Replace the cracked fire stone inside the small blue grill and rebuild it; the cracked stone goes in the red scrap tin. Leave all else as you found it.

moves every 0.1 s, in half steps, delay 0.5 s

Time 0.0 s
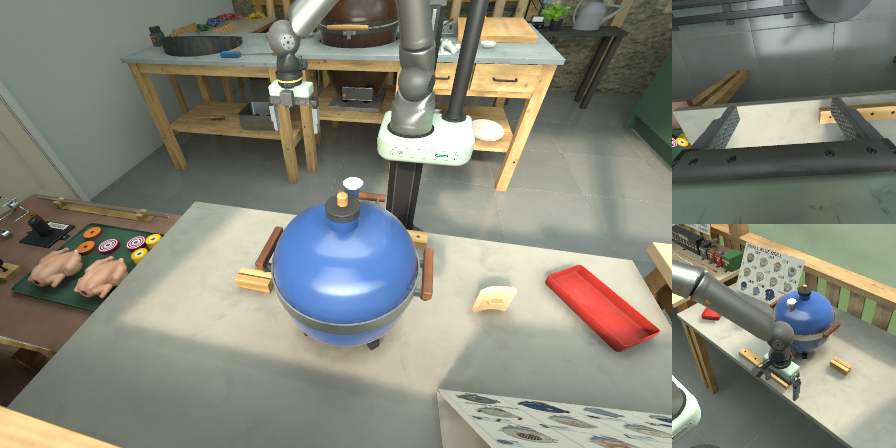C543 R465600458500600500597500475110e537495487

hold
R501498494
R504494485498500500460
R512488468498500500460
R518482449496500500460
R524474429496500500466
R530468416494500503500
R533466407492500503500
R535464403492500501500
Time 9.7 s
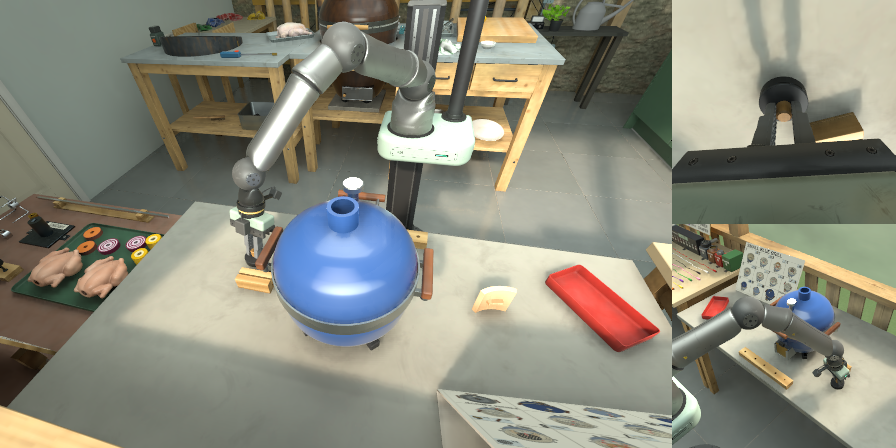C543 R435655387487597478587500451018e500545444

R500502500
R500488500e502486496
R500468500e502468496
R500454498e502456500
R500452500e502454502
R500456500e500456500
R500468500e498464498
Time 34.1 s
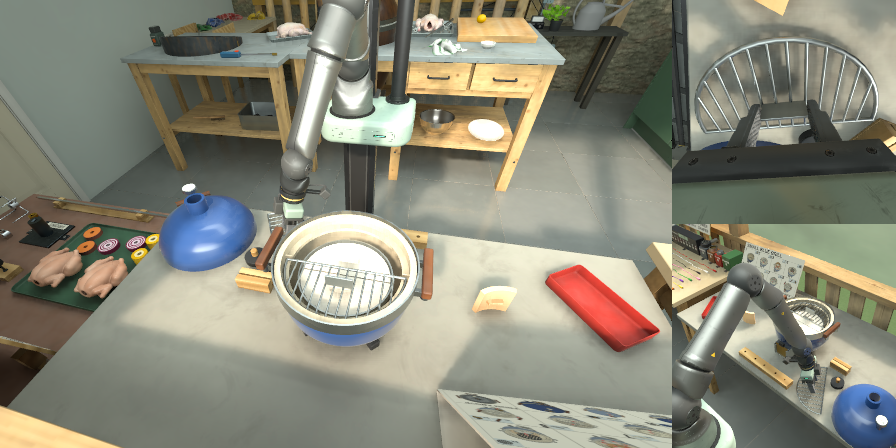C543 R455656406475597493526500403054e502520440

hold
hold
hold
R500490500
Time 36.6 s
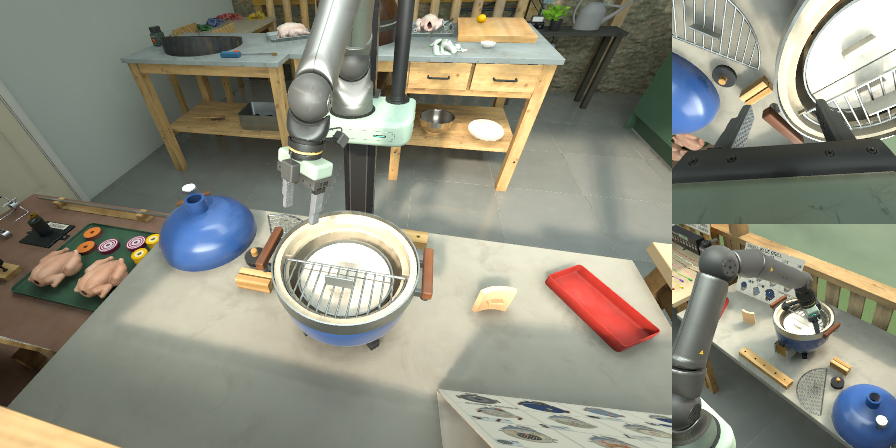C543 R477605366483597480575500434074e511504453

R536506431500472500500
R529504444498478500500
R522504463498484498500
R513504478500490498500
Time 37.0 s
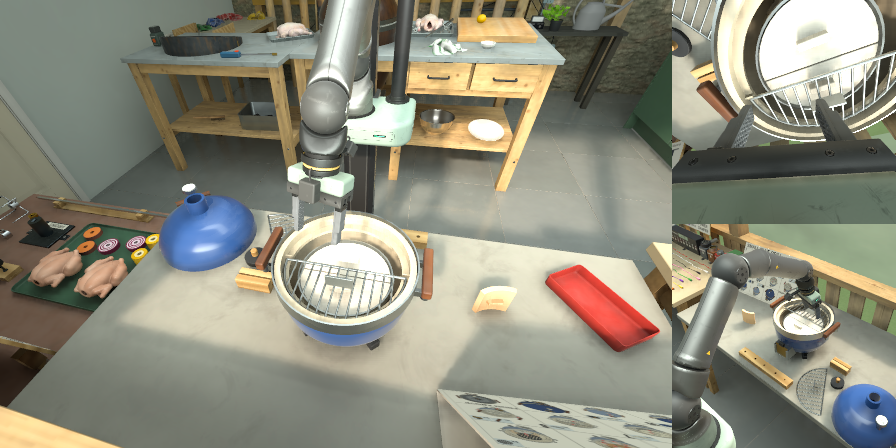C543 R487604348489597477590500457074e509514444

R505502489
hold
hold
hold
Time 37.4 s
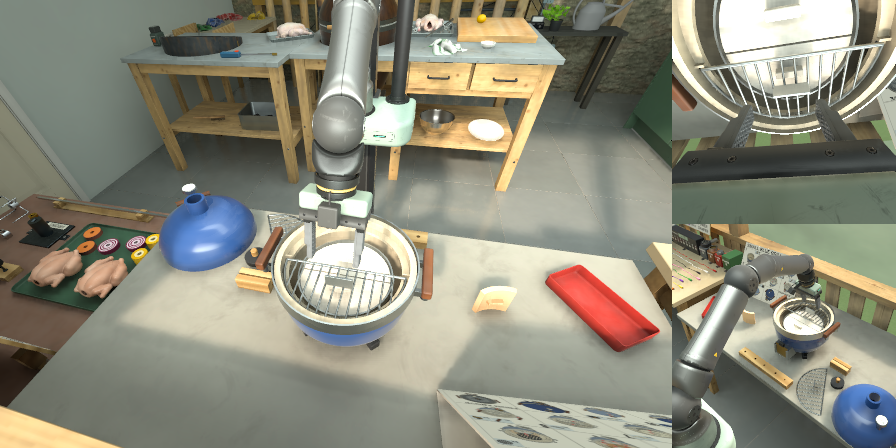C543 R493605335493597475597500474074e508525437

R500506500
R500516500
R500532500
R502544500
R502544500
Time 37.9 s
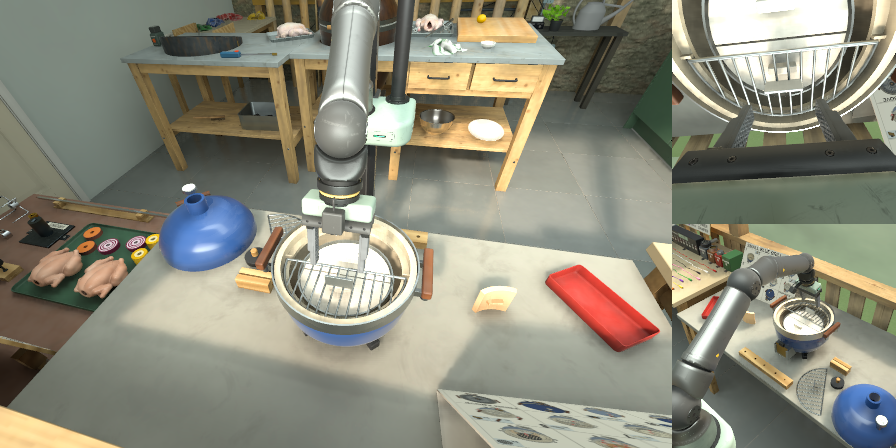C543 R494605334494597475597500475074e507527436

R500538500498498500500
R500528500
R500518500
hold
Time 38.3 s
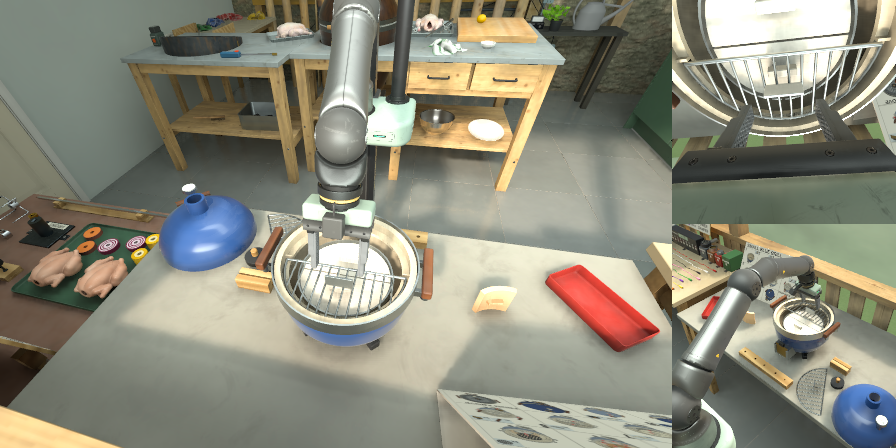C543 R494610334494597475597500475074e507529435

hold
R500498498500500500460
R500500498500500500460
R498500500500500500460
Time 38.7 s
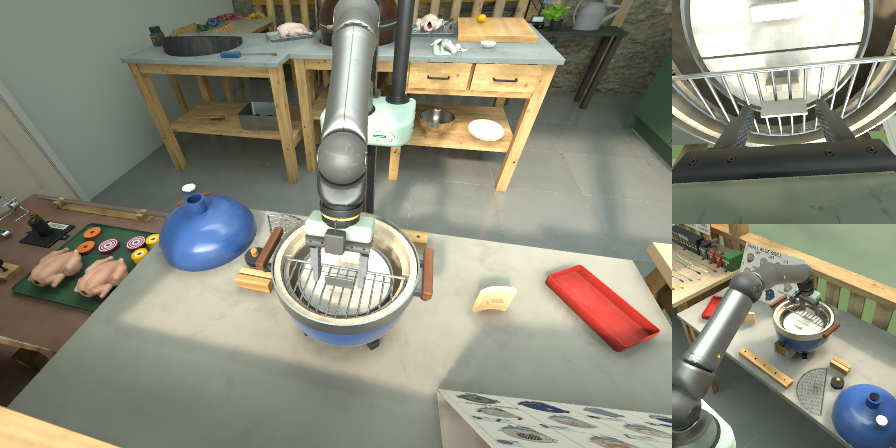C543 R494617334494596474597500476074e507531434

R500500502500500500490
R500500500500500500490
R500500500500500500490
hold
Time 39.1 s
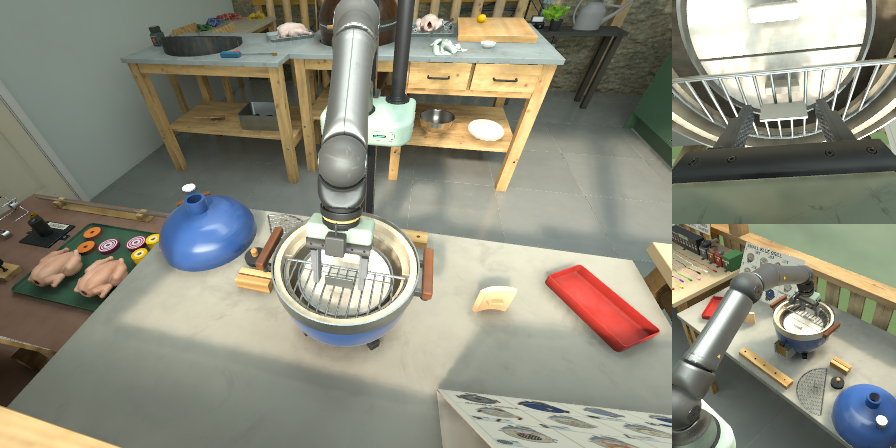C543 R494618334494596474597500476057e507532434

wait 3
R500496500
R500492500
R500482500
R500474500
R500460500
R498450500
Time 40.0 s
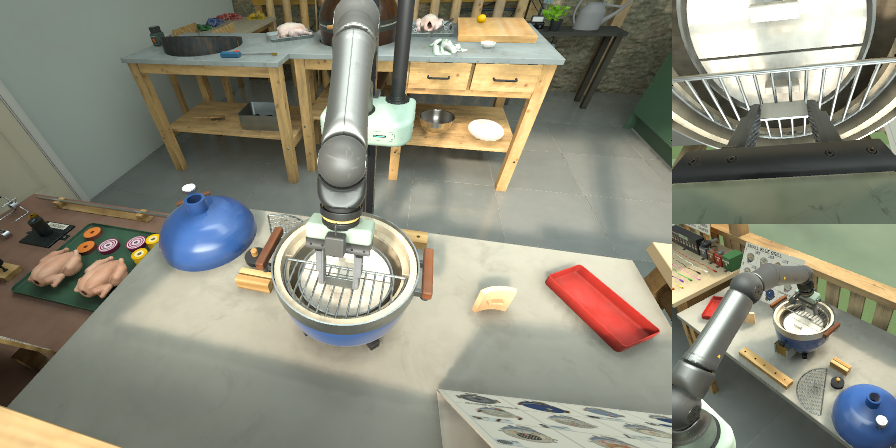C543 R494618334494596474597500476054e507531434

R488450503
R474456505
R451466508
R427474511
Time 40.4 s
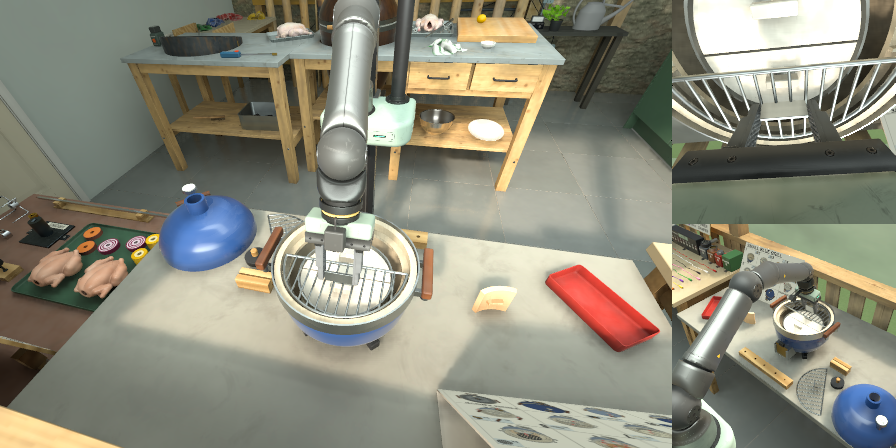C543 R494612334494596474597500476054e507529435

R409482517
R402488518
R398492519
R398496519
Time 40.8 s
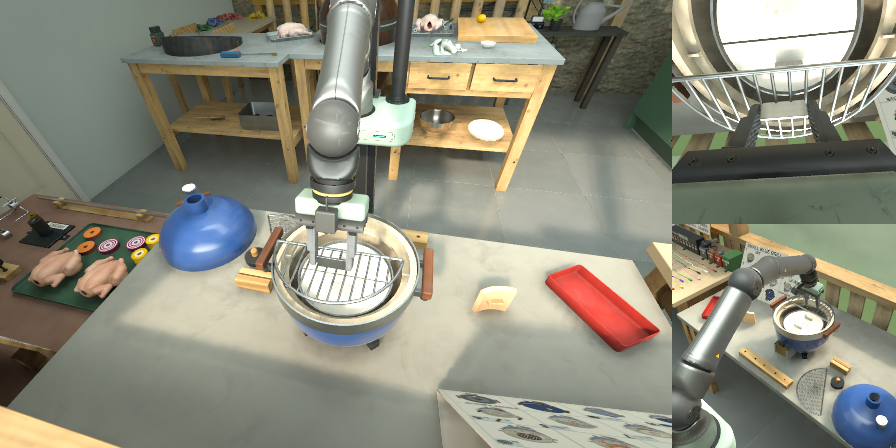C543 R488603335494596474597500476054e504525437

R398500519
R398504519
R398506519
R400508519
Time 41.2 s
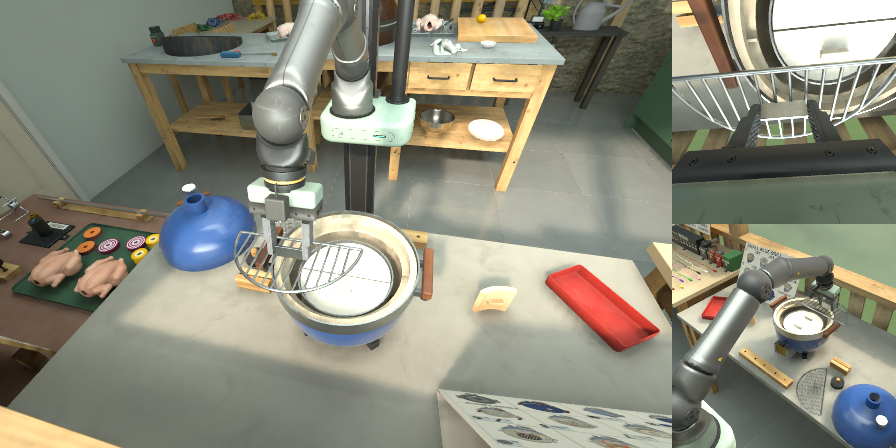C543 R467600339494596474597500476054e493524439

R400512519
R402518518
R409524517498502502500
R423528514
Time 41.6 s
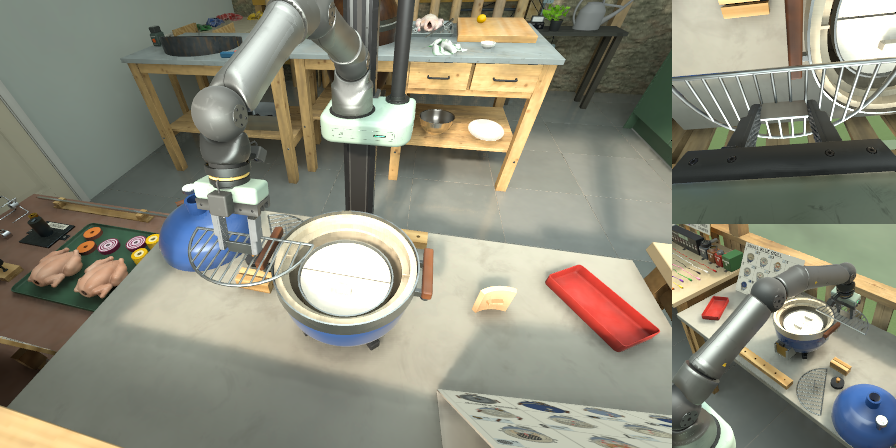C543 R444601343494597475597500476054e481527440

R449534508
R470544506500500500500
R488556501
R496568500
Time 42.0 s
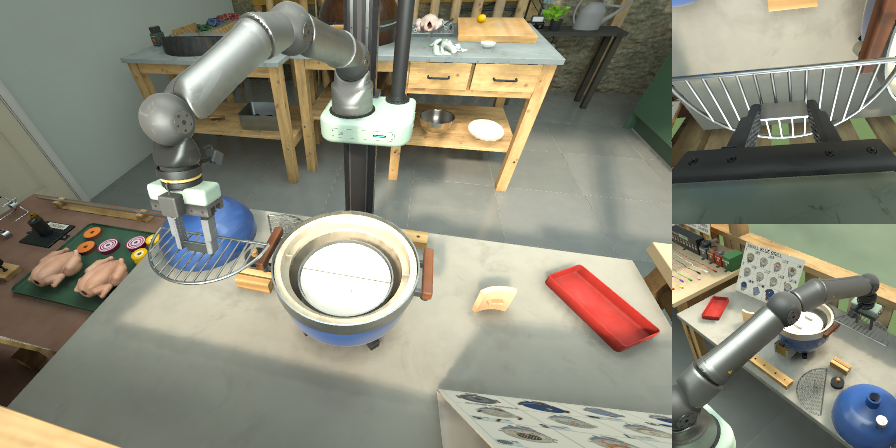C543 R423605347494596474597500475054e469536441

R500574500
R502576500
R500574500
R500574500
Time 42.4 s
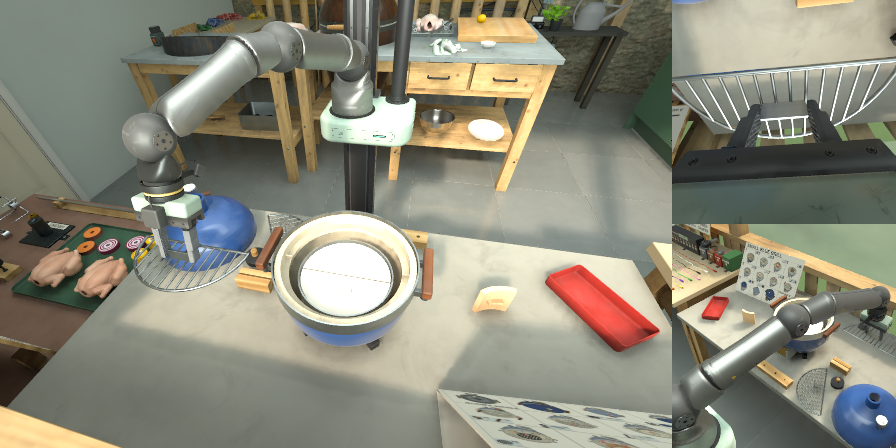C543 R415615348493596474597500475054e464544440

R500574500
R500574500
R500566500
R500556500
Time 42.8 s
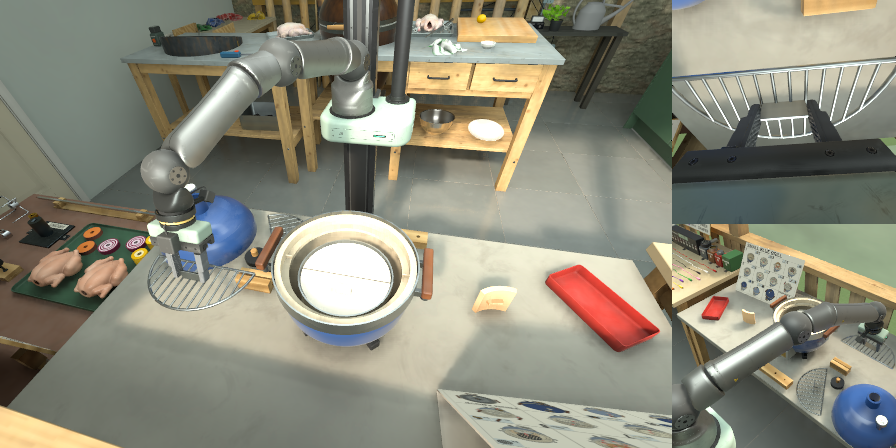C543 R415632348493596474597500475054e463552438

R502540500
R500528500
R500516500
R500512500
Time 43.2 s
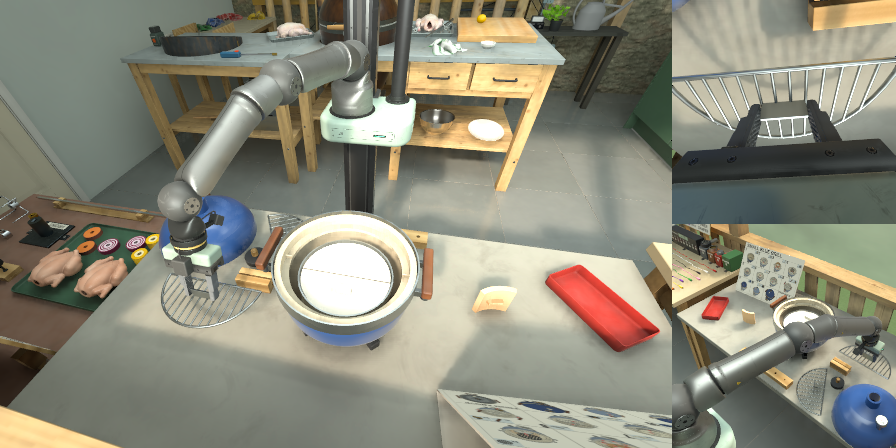C543 R415648348493596474597500475054e462563437

R500506500
R500504500500500500520
hold
hold
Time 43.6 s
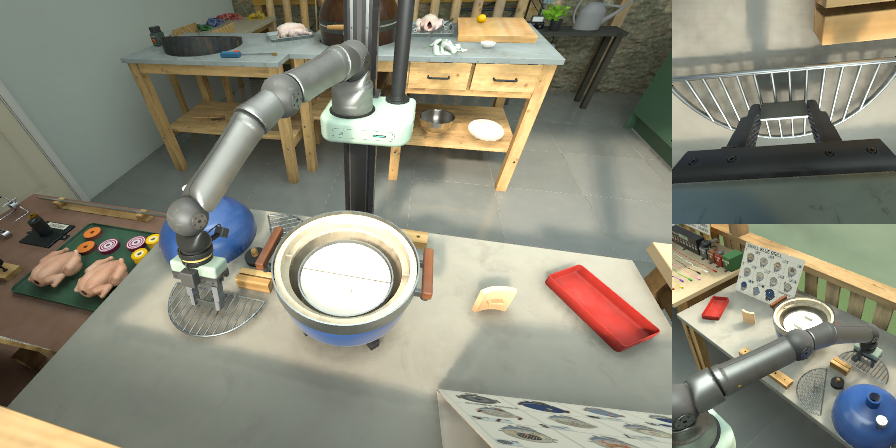C543 R415656348493596474597500475054e462569437

hold
hold
hold
R500490500
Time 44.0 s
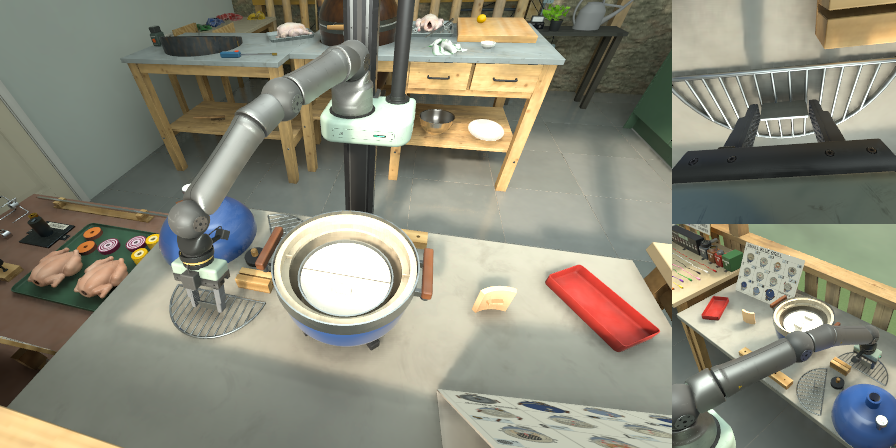C543 R415657348494596474597500475074e462570437

R500478500
R500456500
R502438500
R506416501
R514404502500500500490
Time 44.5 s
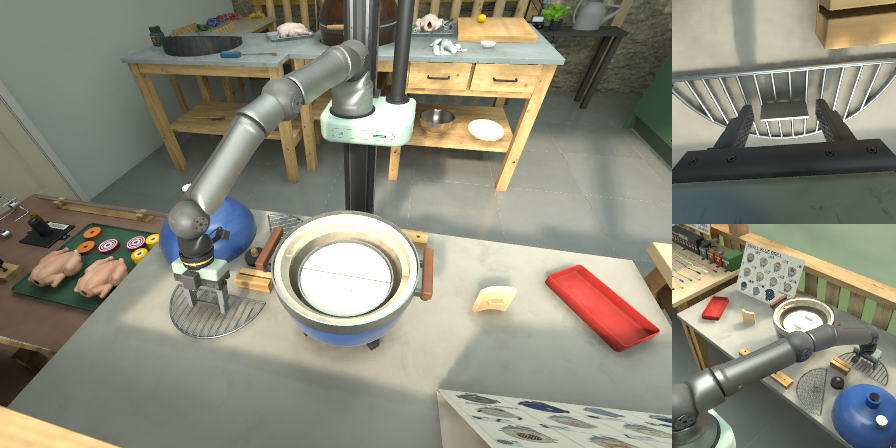C543 R415656348493596474597500475074e462569437

R527400503
R539404505
R553410506e539414509
R565418506e550418510
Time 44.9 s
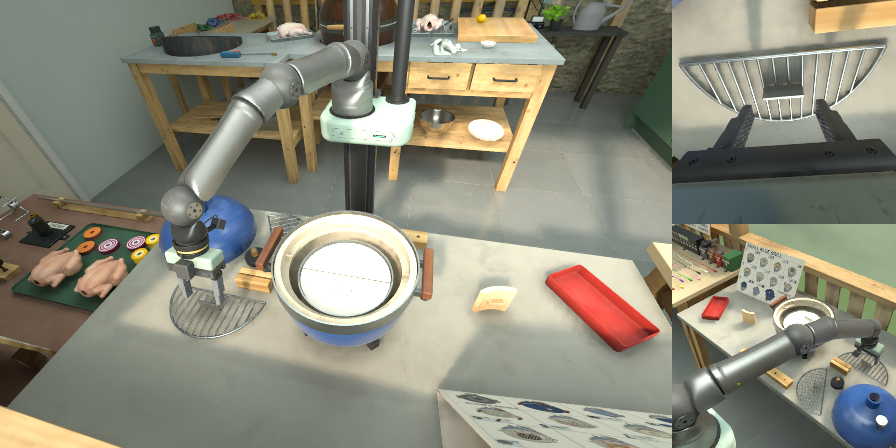C543 R416640348493596474597500475071e463558438

R575428507
R582436508
R588446509
R594456509
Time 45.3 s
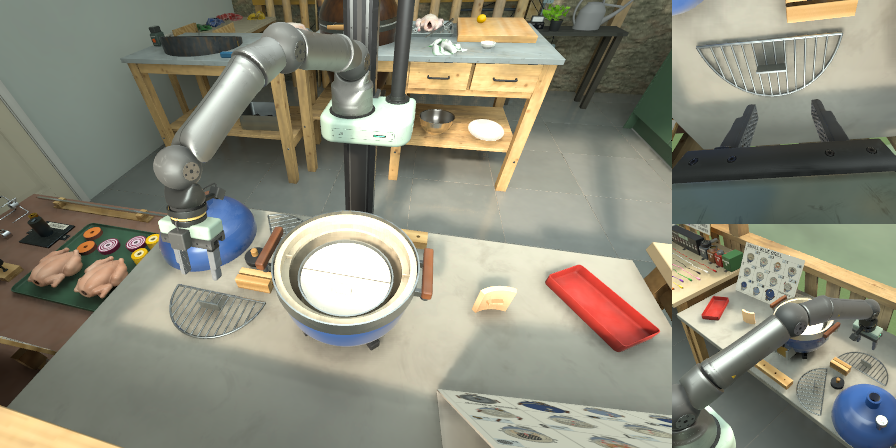C543 R424622349493596473597500475064e469538440

R600466508
R602474510
R604482509502498500500
R604488509
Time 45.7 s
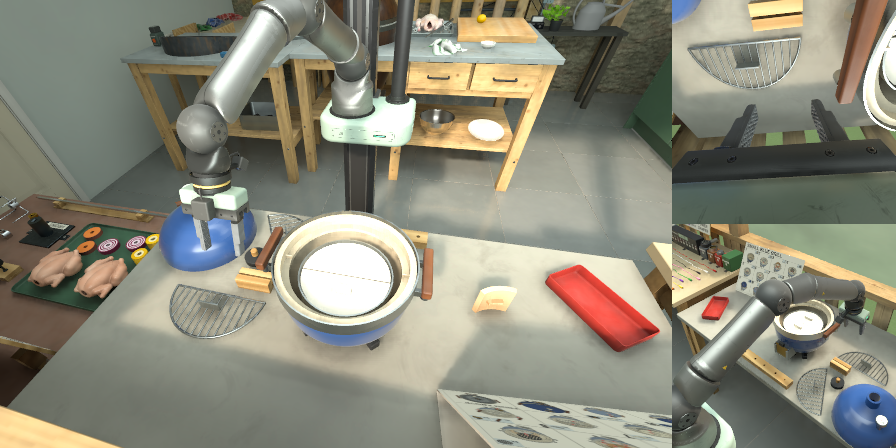C543 R442607350493596473597500475064e481521444

R604498509
R604508509
R602520508
R594530509
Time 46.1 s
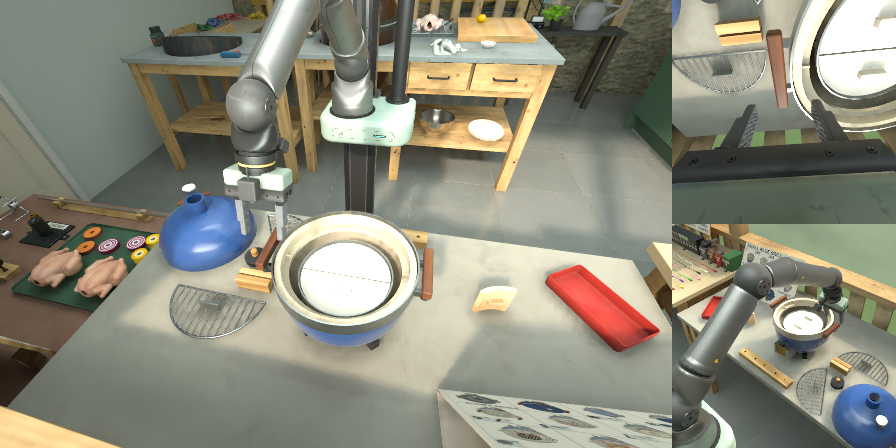C543 R464601352493596474597500476064e494511448

R573540507
R551546504
R527540503
R510526503
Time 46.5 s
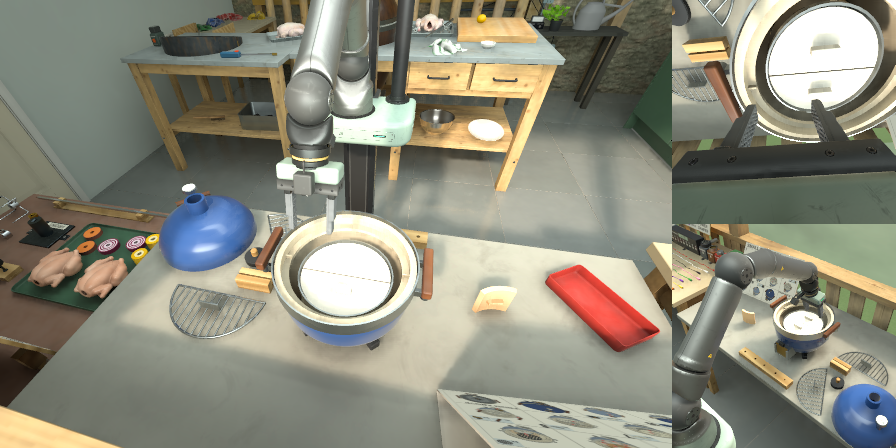C543 R490604355493596474597500476064e506507450

R502512500
hold
R500500500
hold
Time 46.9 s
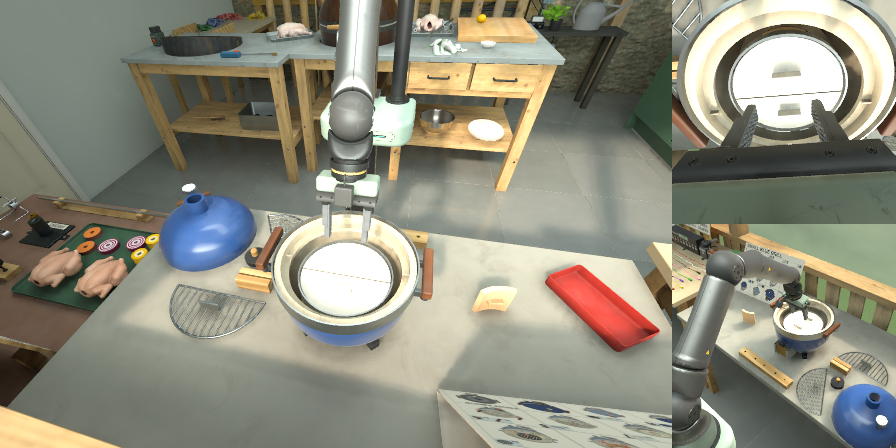C543 R499612356493596474597500476064e512509448

R500500500
R500508500
R500518500502500500500
R498532500
R498544500
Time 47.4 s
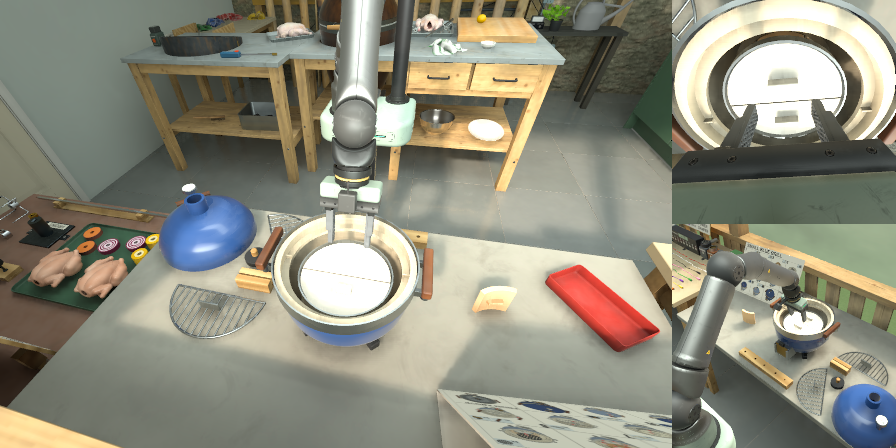C543 R499613356493596474597500476064e512510448

R500546500
R502542500
R502528500
R500516500
